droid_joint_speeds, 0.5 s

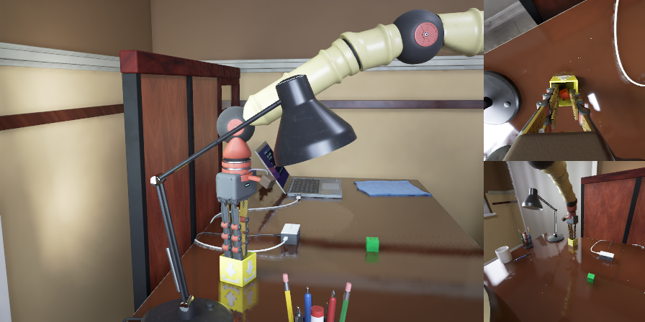R joints -56 74 8 38 0 59 33, 489 685 823, 0 -1 -100, 40 -92 1, 25. Torso joints 305. Camera -304 1208 1187, 82 -55 -17, -56 -83 -1

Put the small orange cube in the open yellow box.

[0.00, -0.20, 0.02, 0.12, 0.00, 0.05, 0.00, 0.51, 0.000]
